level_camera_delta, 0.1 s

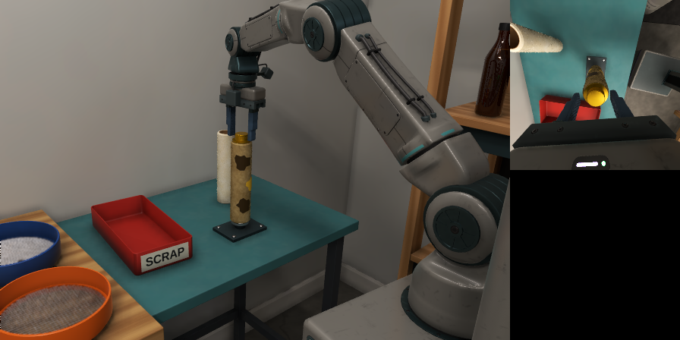R -25 328 1147, -1 100 0, 78 1 -62, 56. Camera 603, 1 35 94, 100 -3 0

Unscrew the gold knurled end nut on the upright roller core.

R500500500499556500500
